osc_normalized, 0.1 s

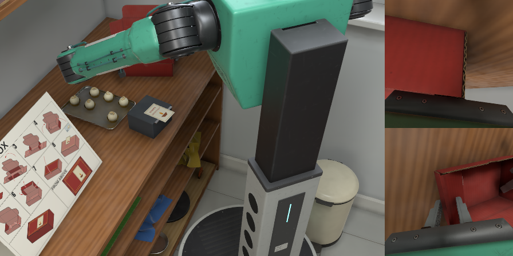R 644 82 877, 15 31 -94, 33 88 34, 30. L 746 262 847, 66 -25 -71, 36 93 1, 6. Base. Camera -883 567 1999, 68 -25 -69, -35 -94 -1

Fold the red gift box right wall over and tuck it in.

[0.003, 0.001, -0.022, -0.126, -0.052, -0.013, 0.45, 0.000, 0.000, 0.000, 0.000, 0.000, 0.000, 0.87, 0.000, 0.000, 0.000]
